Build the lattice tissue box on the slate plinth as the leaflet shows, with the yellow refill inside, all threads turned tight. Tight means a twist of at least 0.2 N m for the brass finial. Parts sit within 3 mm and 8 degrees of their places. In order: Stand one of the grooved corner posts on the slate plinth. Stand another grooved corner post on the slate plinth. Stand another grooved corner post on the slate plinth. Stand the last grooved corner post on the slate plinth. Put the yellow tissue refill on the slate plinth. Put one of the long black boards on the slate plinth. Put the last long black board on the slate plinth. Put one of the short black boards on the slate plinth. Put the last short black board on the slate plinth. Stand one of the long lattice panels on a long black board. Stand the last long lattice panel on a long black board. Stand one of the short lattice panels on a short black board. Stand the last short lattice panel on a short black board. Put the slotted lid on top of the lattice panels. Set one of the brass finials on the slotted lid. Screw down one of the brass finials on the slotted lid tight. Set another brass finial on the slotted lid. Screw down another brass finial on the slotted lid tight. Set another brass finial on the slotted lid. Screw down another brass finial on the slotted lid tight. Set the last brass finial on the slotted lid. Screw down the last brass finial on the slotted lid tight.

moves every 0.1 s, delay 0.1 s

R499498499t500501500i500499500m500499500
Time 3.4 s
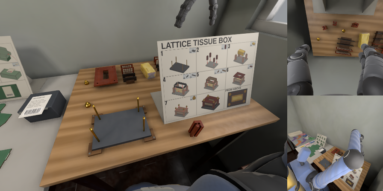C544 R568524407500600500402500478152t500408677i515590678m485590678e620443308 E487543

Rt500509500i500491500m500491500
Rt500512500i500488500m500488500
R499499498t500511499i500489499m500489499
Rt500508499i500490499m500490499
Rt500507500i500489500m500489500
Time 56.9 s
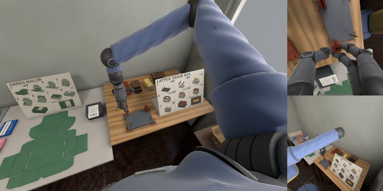C548 R471653362506600493498493400003t500485675i515521677m485500676e561524390 E481548

R499525498
R500526498e497517503
R499523498
R499517498
R499511498
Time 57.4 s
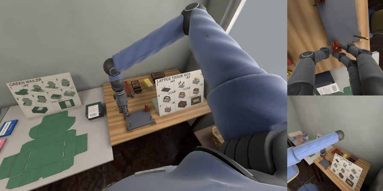C548 R471666361507600493498493400003t500485675i515521677m485500676e558532392 E481548

hold
R500500499
hold
hold
Rt500516493i500473487
Rt500505498i500490497m500499500
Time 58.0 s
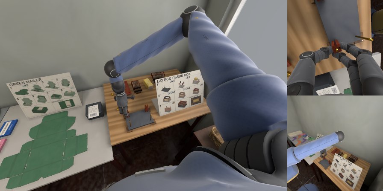C548 R471668362506600493498493400003t500485675i515521677m485500676e558535392 E481548

Rt500499500i500501500m500501500
R499500499t500498500i500502500m500503500
Rt500497500i500503500m500504500
Rt500496500i500503500m500505501
Rt500487501i500511500m500521502
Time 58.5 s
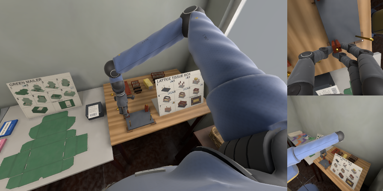C548 R471669362506600493498493400009t500482675i515524678m485502676e558535392 E481548

Rt500490501i500509500m500523502
Ri500504500m500520501
Rt500498501i500498501
Ri500495500
hold
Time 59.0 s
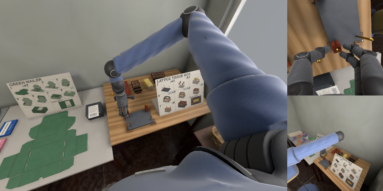C548 R471669362506600493498493400036t500471676i515532678m485526678e558535392 E481548

hold
R499499499
R498497499
R499492499
R499485499
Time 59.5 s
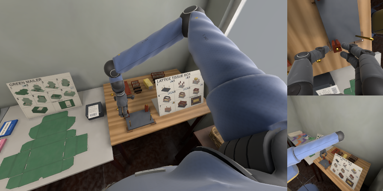C548 R470668362506600493498493400035t500470677i515528678m485528678e558535392 E481548

R499477498
R500471499
R504470506e511479496
R509474515
R517482529
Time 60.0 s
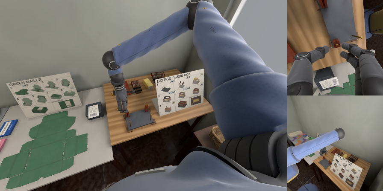C548 R472655364506600494498494400035t500471677i515528678m485528678e561526391 E481548

R525490541
R529494547e535496496
R531495547500501500500e532497495
R532495546501501500500e532497494
R533496543e530499494
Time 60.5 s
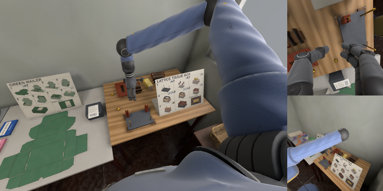C548 R486650388506600492497493400035t500471677i515528678m485528678e578522388 E481548

R535498542502501500500e529501494
R538499542502502500500e531501493
R540500539502502500500e529504493
R542501536502503500500e531505492
R545503533502504501500e534505490
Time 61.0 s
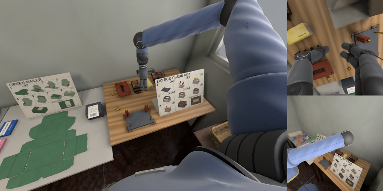C548 R507650412505600494494494400035t500471677i515528678m485528678e596522384 E481548

R547504530503504501500
R548505527503504501500
R550506524503504501500
R550506523503504501500e533508486
R551506522502504501500e530506486
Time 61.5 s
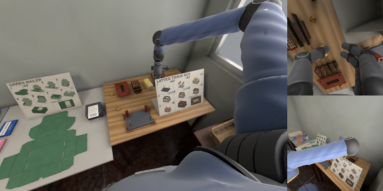C548 R534654428501600497487497401035t500471677i515528678m485528678e616525377 E481548

R551507521502503500500e527508487
R550507521502502500500e526509487
R548507520502502500500e521509489
R545507518e517509491
R539506515e517517492
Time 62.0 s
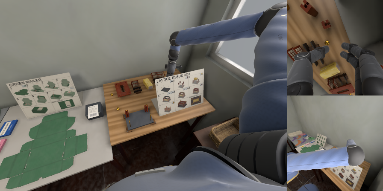C548 R562659441500600499482499402035t500471677i515528678m485528678e630528370 E481548

R533505512e514519494
R525504508
R515502505
R507500502
hold
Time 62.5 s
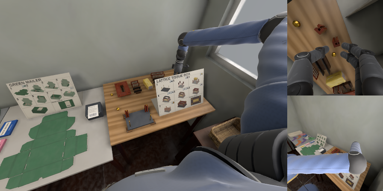C548 R576662447500600500482500402035t500471677i515528678m485528678e637534366 E481548

hold
hold
hold
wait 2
R499503498500501500500
R499509498
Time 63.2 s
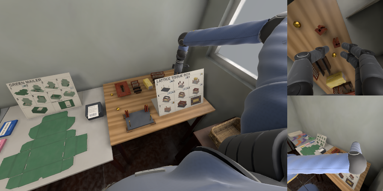C548 R576662447500600500482500402035t500471677i515528678m485528678e637534366 E481548

R499514498500501500500
R499515498
R500514498
R500510498
R499504498
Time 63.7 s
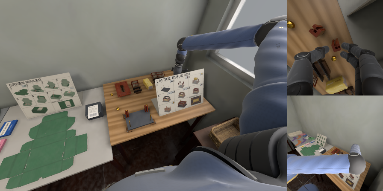C548 R576670446500600499480499402035t500471677i515528678m485528678e636538367 E481548

hold
R500498499
hold
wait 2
Rt500505500i500495500m500496500
hold
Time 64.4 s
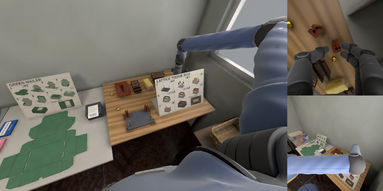C548 R576671446500600500480500402035t500471677i515528678m485528678e636539368 E481548

Rt500505500
Rt500505500i500495500m500496500
Rt500505500m500496500
Rt500505500i500495500
Rt500505500i500495500m500496500
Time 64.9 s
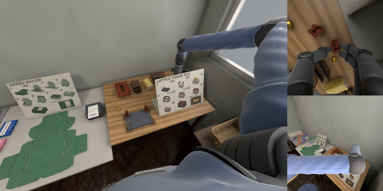C548 R576671446500600500480500402021t500478677i515521678m485522678e636539368 E481548

Rt500500499i500501500m500496501
Rt500499500
Ri500500499m500495500
Rm500494500
Rm500494500
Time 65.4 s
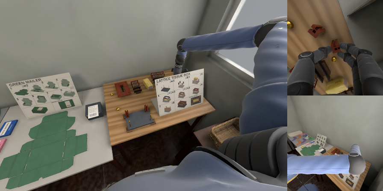C548 R576671446500600500480500402018t500479677i515522678m485517678e636539368 E481548

Rm500495500
Rm500494500
Rt500506498i500496499m500496498
Rt500518493i500487496m500488495
Rt500528487i500479492m500482490
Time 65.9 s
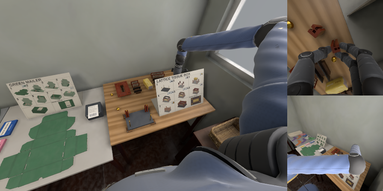C548 R576671446500600500480500402013t500479677i515521678m485509678e636539368 E481548

Rt500528486i500475490m500482490
Ri500472488m500486493
Rt500519491i500473489m500496499
Rt500515493i500475490m500500501
hold
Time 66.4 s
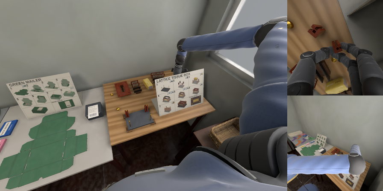C548 R576671446500600500480500402001t500486675i515523679m485498673e636539368 E481548

hold
R499491499
R497484498
R487480494
R473479490501499500500e491491505
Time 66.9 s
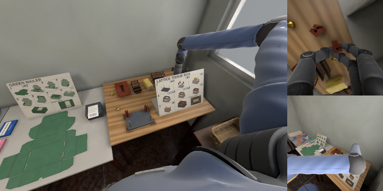C548 R576668446500600500480500402002t500486675i515523679m485498673e637538367 E481548

R458482486500498500500m500501501e485491509
R448486482500498500500e479494513
R444489480500497500500e475495515
R444489479499495500500
R444488477499494500500t500517492i500473488
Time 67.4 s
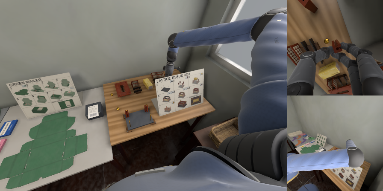C548 R553660439500600501484501401002t500486675i515523679m485498674e629532372 E481548

R445488476500493501500t500518491i500472488m500499500e472494514
R446489474500490501500
R447489471499488500500t500520491i500471487m500498500
R448491469499485500500i500470487m500499500
R450491466500481500500t500521489i500469486m500498499e470492511
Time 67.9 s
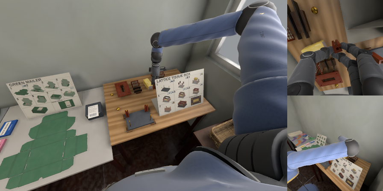C548 R523655425500600500500500400002t500486675i515523679m485498674e613529379 E481548

R454491462500477501500t500523488i500468485m500497498e471490509
R458490457499473501500t500524487i500467484m500496498e475491507
R465490451499469500500e478492506
R472489447499467500500m500497499e480491504
R477489444499468500500e485488502
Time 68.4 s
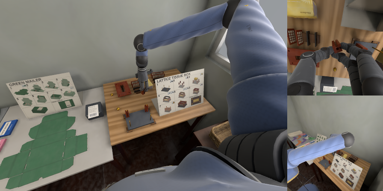C548 R500651403500600501546500411001t500486675i515523678m485498673e597523384 E481548

R481489443499470500500e486491502
R483489442499473500500e484491502
R483490442499475500500e480489502
R482490443499477500500
R483490445499479500500
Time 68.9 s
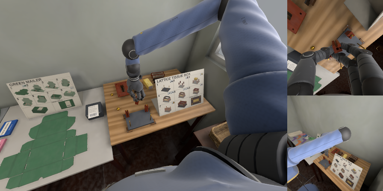C548 R489645372500600501586500450001t500486675i515523678m485498674e586515385 E481548

R485492447499480500500
R486493451499482500500t500523488i500466483m500498499e472493502
R487494458499485500500
R488495463499487500500
R491496472499490500500
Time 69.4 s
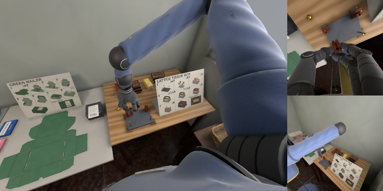C548 R482642345500600501599500484001t500486675i515522678m485498674e568510387 E481548

R495497481499494500500
R497498491499497500500m500499500
hold
hold
hold
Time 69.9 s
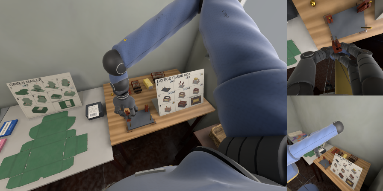C548 R479641336500600500600500495001t500486675i515522678m485498674e562510387 E481548

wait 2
Ri500465482
hold
Rm500500501
hold
R499499498500500499500
R499504500503499495500
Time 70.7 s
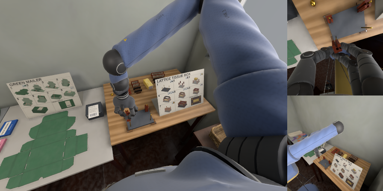C548 R479641336500600500600500495001t500486675i515522678m485498674e562510387 E481548

R498508503506498492500
R497509502
R499508499502499498500
R501506498e496503501
R501505499
